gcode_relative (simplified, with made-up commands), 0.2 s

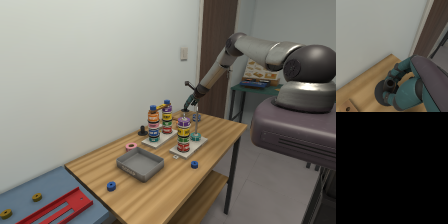R 700 -401 881, 45 22 -87, 44 -90 0, 17, tips 16 29 124, 24 61 126, 7 61 125, -10 40 61, -21 40 55. Base. Camera 61 599 1283, 59 -73 -35, -78 -63 0

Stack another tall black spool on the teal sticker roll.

G91 G1 X-24.9 Y27.8 Z26.3 A-0.1 B0.2 C-1.0 S2.0
M100 (ring) 0.1 -0.1 -1.3
M100 (little) -0.4 0.0 -1.0
